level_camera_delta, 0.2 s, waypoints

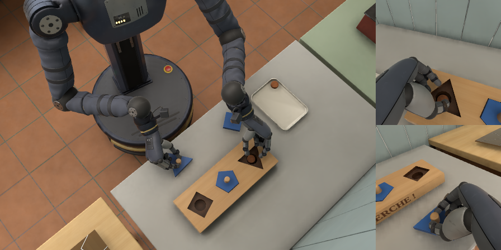R -35 1224 351, 67 72 -16, -23 0 -97, 6, tips 15 31 124, 15 61 126, 7 44 74, -10 40 66, -21 39 60. L 217 1190 367, -11 81 -58, -98 0 18, 17, tips 15 -24 124, 15 -69 125, 7 -44 70, -10 -41 62, -22 -40 56. Base. Camera 1254, 0 93 36, 100 0 0

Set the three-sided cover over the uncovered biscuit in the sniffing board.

R500500500500500500494t501500500i500497500m500500500r500500500l500500500 L506491528501488500501t500500500i500500500m499500502r500500502l501500502 B500500500
